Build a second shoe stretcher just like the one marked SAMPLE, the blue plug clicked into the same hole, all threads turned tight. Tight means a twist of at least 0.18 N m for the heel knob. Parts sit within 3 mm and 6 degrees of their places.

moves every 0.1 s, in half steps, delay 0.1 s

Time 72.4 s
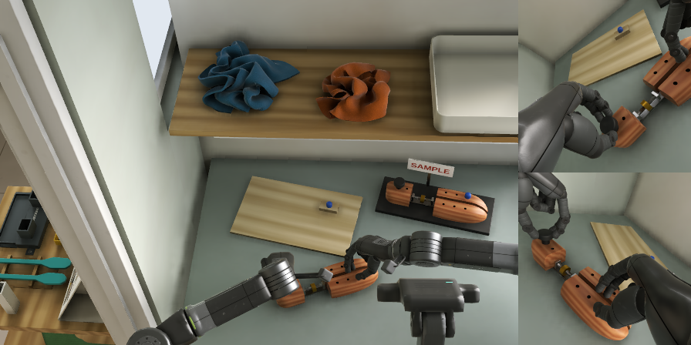C551 R523884480461591487438484577012t515533624i524561625m506561625r490540566l479539560e635846449 L481879471499600499475499403020t516470624i523434625m506435624r490460560l479461554e410845406

L502498499500608497500
L503498500502608499500t499482494i499509498m500509497r500499498l500499498
L502498499502610499500
L502498499500610500500e511472542
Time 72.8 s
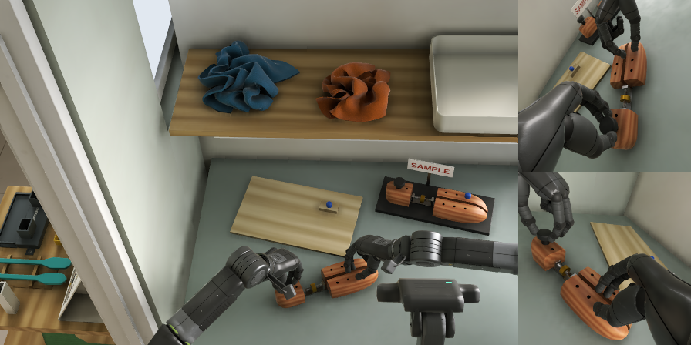C551 R523884480461591487438484577012t515533624i524561625m506561625r490540566l479539560e635846449 L481879471500600500422500437021t515470624i523435625m506435625r490459558l479460552e409848404

L503498500502588499500t500483495i499508498m500508497r499499499l500499499
Rt498495501 L503498500502550499500t500484495i499507498
L503498498t500485495i500506498m500507497r500499499l500499499
Lt500486496i500505499m500506498r500499499
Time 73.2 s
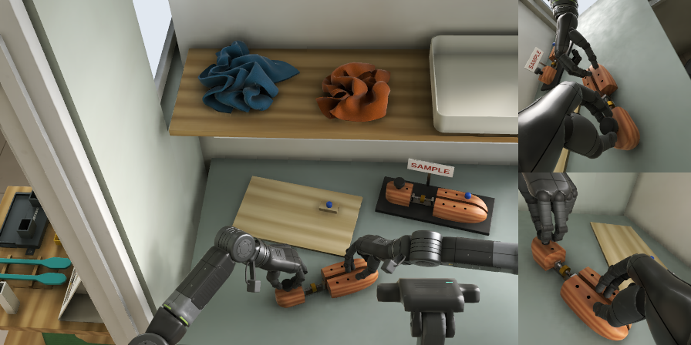C551 R523884480461591487438484577013t515533625i524561625m506561625r490540566l479539560e634845449 L481879471500600500402501481021t515471624i523435625m506435625r490458557l478459551e411844409

hold
L503498498500492500500t500489497i499503499m500504498
L503498498498458501500t500496499i500501499m500502499
L502498499498418501500t500501500i500499500m500499500
